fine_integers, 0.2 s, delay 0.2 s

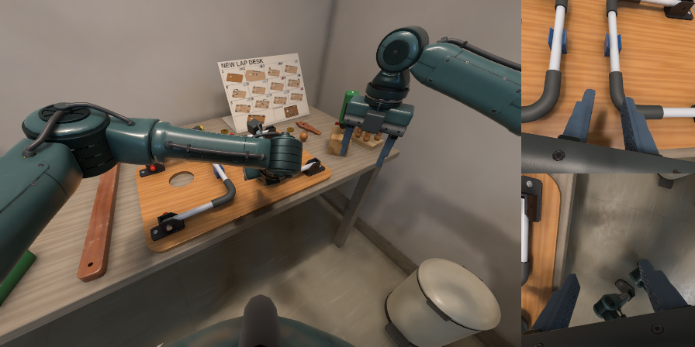R 498 -231 188, 0 0 -100, -55 -83 0, 68. L 545 5 107, 69 22 -69, 31 -95 1, 30. Base. Head 0 40. Camera 113 0 454, 77 0 -64, 0 -100 0
49803,-23117,18782,30072,-9023,-44,6773,54514,529,10666,-27522,-4416,-11822,3033,0,0,0,-3,6987

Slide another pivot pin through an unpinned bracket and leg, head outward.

49857,-23136,18914,30072,-9023,-53,6773,47878,295,12281,-28090,-1713,-12913,3033,8,-8,-1,0,6988
